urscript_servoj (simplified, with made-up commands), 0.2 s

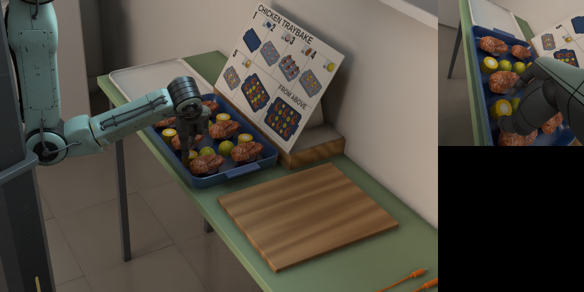R joints 39 -10 122 34 -95 -59, 412 -111 917, 0 0 -100, 88 48 0, 29, tips 19 24 149, 20 89 150, 8 54 76, -13 51 67. Torso joints 745. Base. Camera -662 -1079 1900, 64 52 -56, 64 -77 2
servoj([0.6770, -0.1698, 2.1271, 0.5934, -1.6565, -1.0284])
rq_move(191)
set_thumb([0.019, 0.024, 0.149])
set_index([0.020, 0.089, 0.150])
set_middle([0.008, 0.054, 0.076])
set_ring([-0.013, 0.051, 0.067])
set_torso([0.745])
set_base([0.000, 0.000, 0.0000])

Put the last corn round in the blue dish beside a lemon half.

servoj([0.7176, -0.1286, 2.2312, 0.5889, -1.7603, -0.9178])
rq_move(188)
set_thumb([0.019, 0.022, 0.149])
set_index([0.020, 0.090, 0.150])
set_middle([0.008, 0.054, 0.084])
set_ring([-0.013, 0.050, 0.075])
set_base([0.000, 0.000, -0.0006])
